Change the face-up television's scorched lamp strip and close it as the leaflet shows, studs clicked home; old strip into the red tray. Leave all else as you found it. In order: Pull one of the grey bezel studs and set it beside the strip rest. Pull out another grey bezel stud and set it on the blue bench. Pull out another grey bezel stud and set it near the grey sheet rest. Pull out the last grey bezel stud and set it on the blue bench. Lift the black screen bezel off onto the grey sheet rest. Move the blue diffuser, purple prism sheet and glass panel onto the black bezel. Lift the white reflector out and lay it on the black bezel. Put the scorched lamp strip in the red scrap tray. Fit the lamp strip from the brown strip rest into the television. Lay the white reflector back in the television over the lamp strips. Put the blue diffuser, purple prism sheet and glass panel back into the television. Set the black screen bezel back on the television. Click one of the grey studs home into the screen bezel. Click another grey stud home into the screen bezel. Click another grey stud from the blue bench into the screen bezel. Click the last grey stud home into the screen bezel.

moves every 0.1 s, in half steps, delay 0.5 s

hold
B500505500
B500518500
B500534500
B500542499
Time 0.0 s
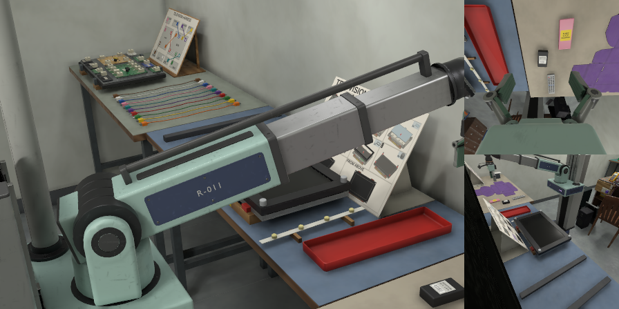C524 R614638528500600500544500410096e591587522

B500538499
B500524500
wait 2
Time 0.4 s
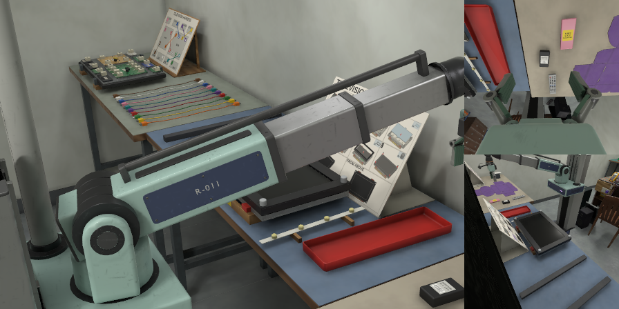C524 R611638534500600500544500410096e588587528

hold
hold
hold
hold
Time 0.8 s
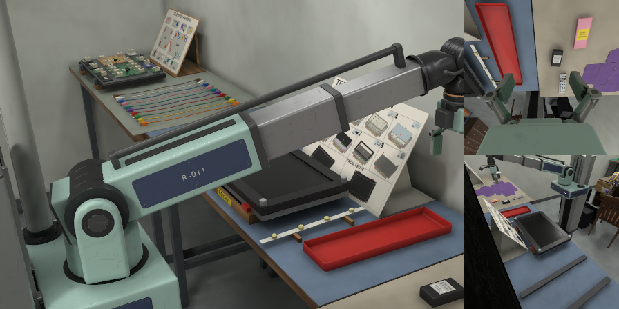C524 R606638544500600500544500410096e583587538

R480506511500490500500
R456512524500480500460
R426520542500468500460
R405524555500458500460
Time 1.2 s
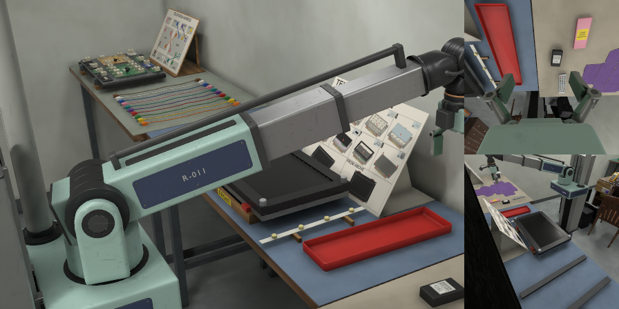C524 R607638543500600500544500410096e583587538

R393528562500452500460
R387530565500450500465
R384532565500448500500
R384532565500448500500
R384532565500448500500
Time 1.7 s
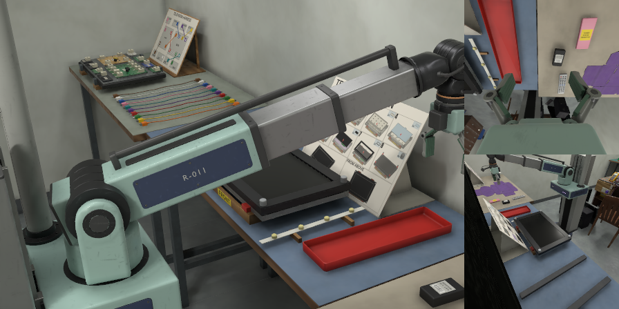C524 R600639547500600500553500415082e575589542

R384532565501448501500
R384532565501448501500
R384532565501448501500
R385530567500448500500
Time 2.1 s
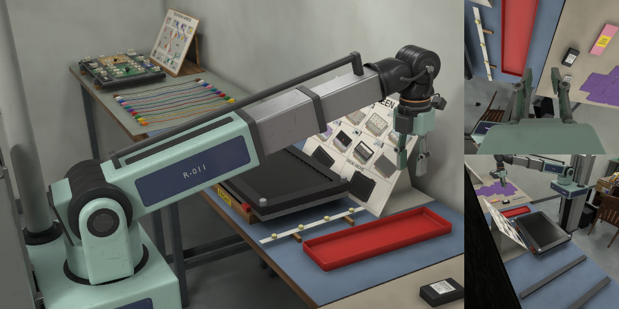C524 R583644557500600500574499432036e558593550

R385530567500448500500
R385530567500448500500
R384532565501448501500
R384532565501448501500
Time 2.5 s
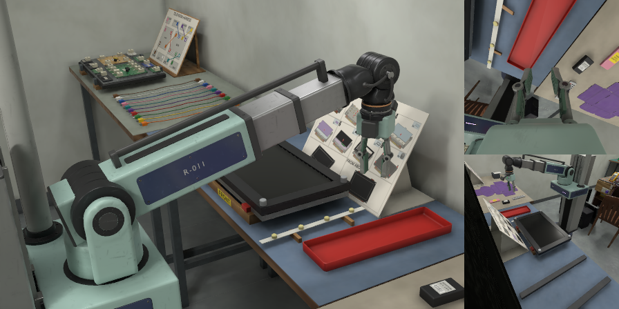C524 R565649567500600500589500455036e541598557

R384532565501448501500
R384530565500448500500
R384530565500448500500
R384530565500448500500
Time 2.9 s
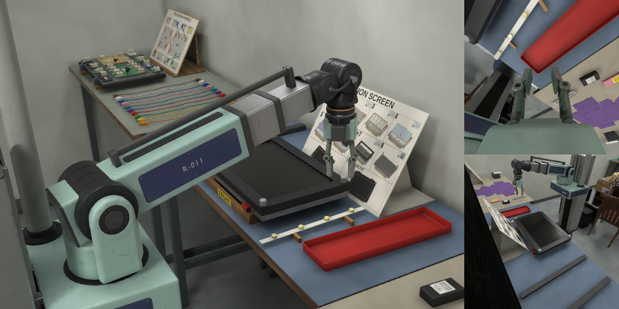C524 R547654577501600500598499481036e525602564

R385532567501450501500
R393536562500452503500
R402542555500458503500
R431548538501468501500
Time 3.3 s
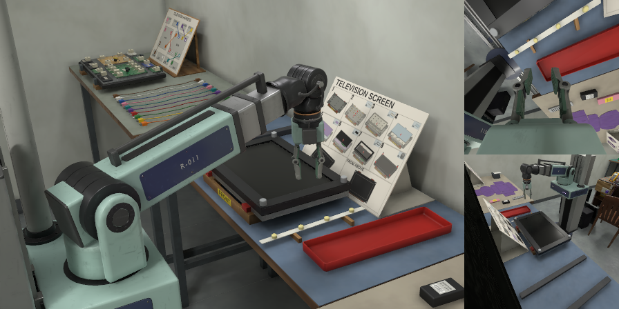C524 R530658587501600500600500509036e509606572

R459550521
R483540508
hold
hold
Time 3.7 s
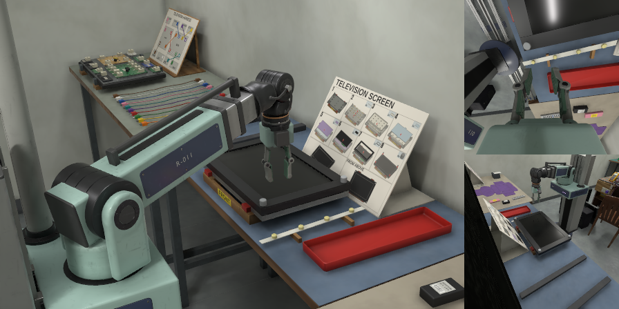C524 R512664596500600500594500535036e495611579

hold
R500500500
hold
R500502500
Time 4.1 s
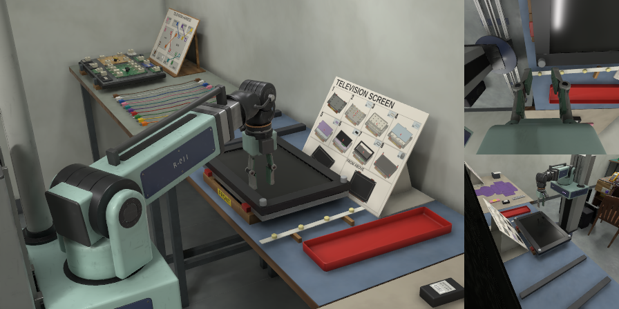C524 R505671600500600500590500545036e490616580

R501516499
R503534497
R504552496
R504560496497502500500
R503552497
R501538499
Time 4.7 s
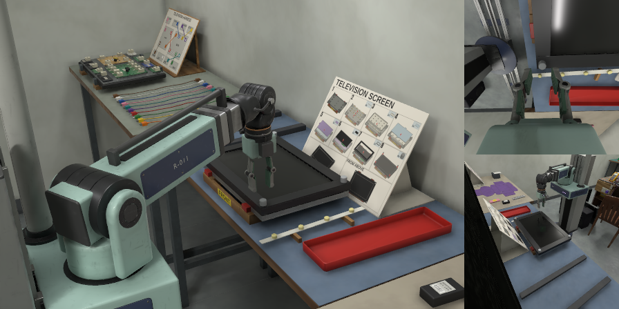C524 R505671600500600500590500545036e490617580

R500522500500500500500
hold
hold
hold
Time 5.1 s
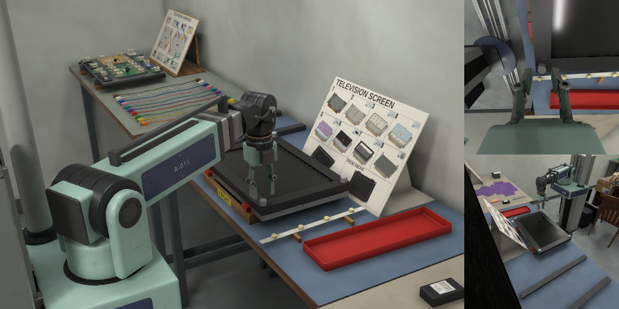C524 R506679600500600500590500544036e491623580

R500500500500500500464
hold
hold
hold
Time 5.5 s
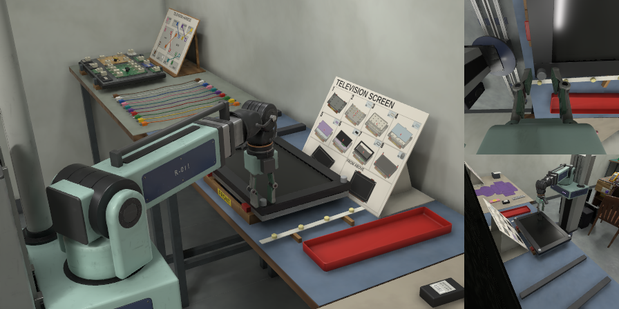C524 R506682600500600499590500544036e491626580

hold
hold
hold
hold
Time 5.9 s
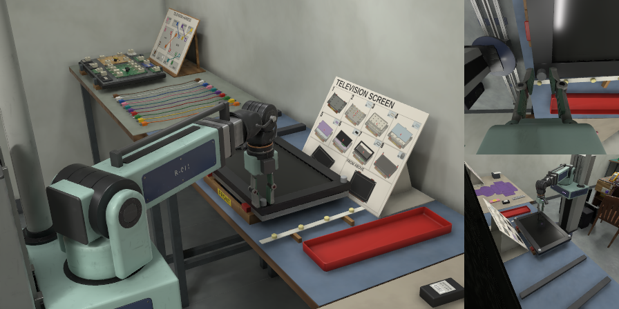C524 R506683600500600499590500544017e491626580

R500492500
R500482500
R500468500
R506454497
R538458487
R576472474
R612484462
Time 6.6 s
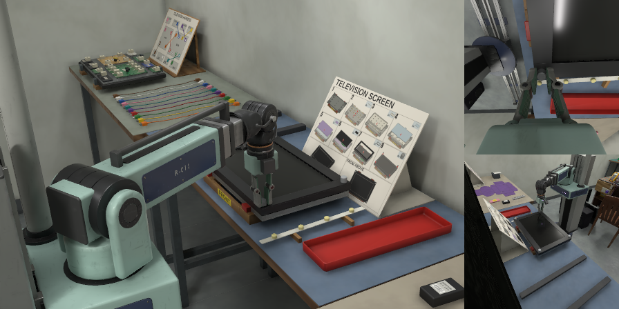C524 R506683600500600499590501544017e491625580

R633492455
R641498452
R641502452
R623522459
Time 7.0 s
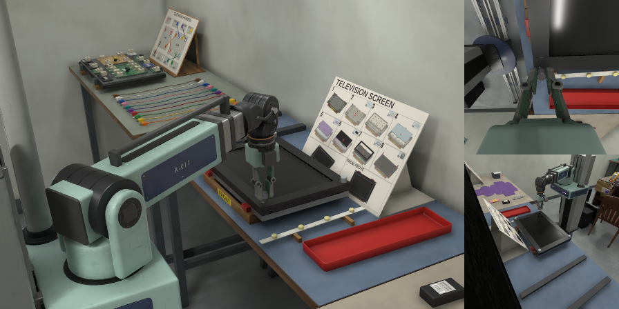C524 R510676598500600500590500544017e494620579

R595546467
R559578480
R530602490
R510610496
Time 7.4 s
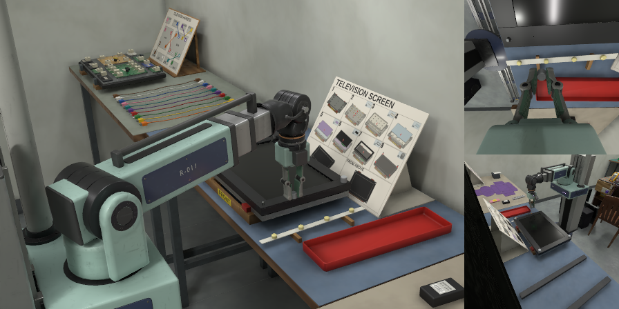C524 R531675592499600500590501544017e513620575

R501606499
R500584500
R500558500
R500532500
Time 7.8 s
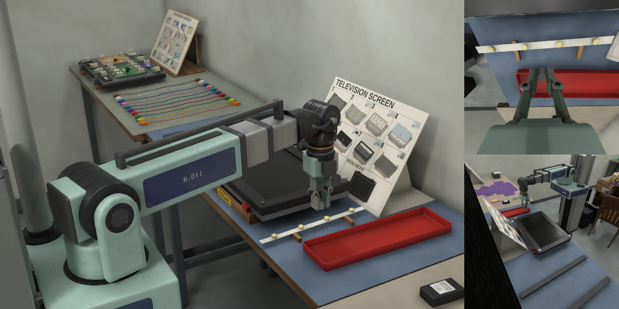C524 R543685588499600499590501544017e523627573

R500514500500500500519
hold
R500502500
hold
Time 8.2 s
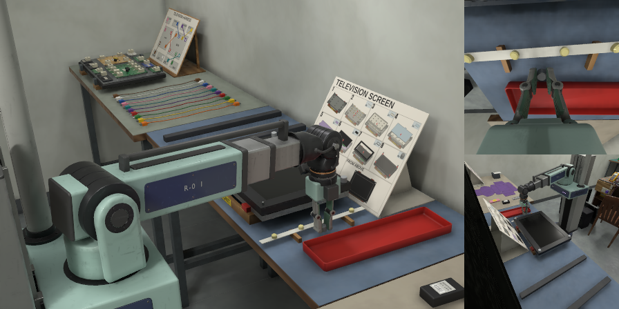C524 R543699588500600499590501544017e524639573

hold
hold
hold
hold
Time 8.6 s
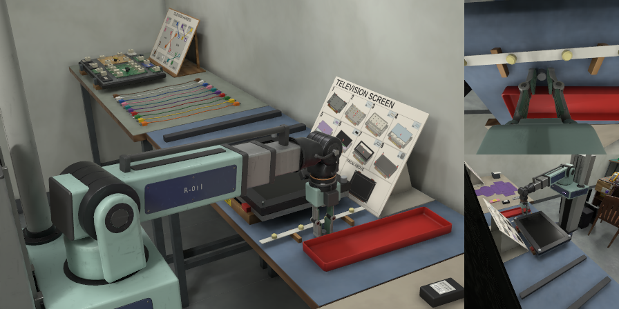C524 R543701588500600499590501544037e524641573

R500472500
R500440500
R500400500
R500376503
R508376520
R518392541
R537428574
